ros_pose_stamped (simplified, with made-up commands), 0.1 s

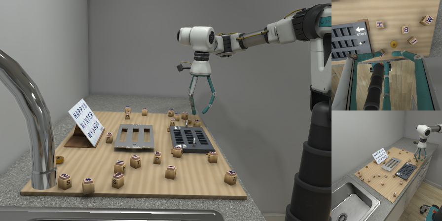R 446 -162 78, 0 0 -100, -58 -81 1, 36, tips 0 -25 200, 21 12 199, -21 12 199. Base. Camera 636 959 360, -5 -97 -25, -100 4 5
pose: {position: {x: 0.4460, y: -0.1622, z: 0.0782}, orientation: {x: 0.952, y: -0.305, z: -0.002, w: 0.003}}
gripper: {position: 0.0365}
thumb: {thumb_x: 0.0000, thumb_y: -0.0247, thumb_z: 0.1998}
index: {index_x: 0.0213, index_y: 0.0124, index_z: 0.1993}
middle: {middle_x: -0.0213, middle_y: 0.0124, middle_z: 0.1993}
base: {forward: 0.0000, left: 0.0000, turn_left: 0.000}

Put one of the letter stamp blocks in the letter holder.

pose: {position: {x: 0.4530, y: -0.1462, z: 0.0752}, orientation: {x: 0.968, y: -0.250, z: 0.001, w: -0.001}}
gripper: {position: 0.0370}
thumb: {thumb_x: 0.0000, thumb_y: -0.0249, thumb_z: 0.1998}
index: {index_x: 0.0216, index_y: 0.0125, index_z: 0.1993}
middle: {middle_x: -0.0216, middle_y: 0.0125, middle_z: 0.1993}
